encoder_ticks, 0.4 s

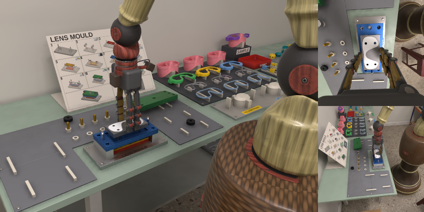R joints 16 12 37 103 0 28 -74, 493 -128 94, 0 0 -100, -86 52 0, 57. Torso joints 239. Base. Camera 108 604 573, 32 -83 -46, -93 -38 4
2225,2183,2472,3216,2047,2365,1201,57,239,0,0,2048

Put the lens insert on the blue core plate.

2224,2211,2437,3228,2042,2371,1207,43,239,0,0,2048
